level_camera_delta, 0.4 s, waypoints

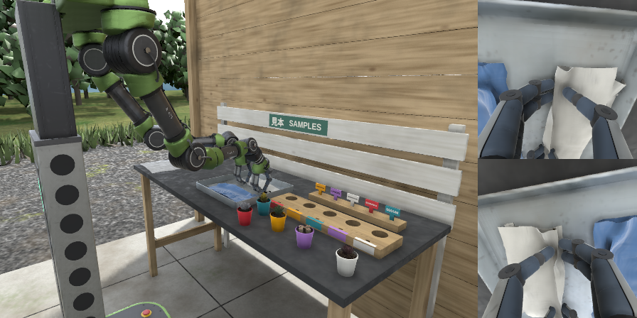R 104 500 1362, 7 100 5, -82 8 -56, 7, tips 0 -13 144, 12 10 145, -12 13 145. L 23 499 1501, 5 100 4, 83 -6 56, 13, tips 0 17 146, 12 -13 146, -12 -13 146. Base. Camera 1320, 0 25 97, 100 1 0

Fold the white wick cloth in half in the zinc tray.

R500502500500500500493t500517492i500488496m500487495 L499504500500500501487t500479490i500515494m500514494 B500500500
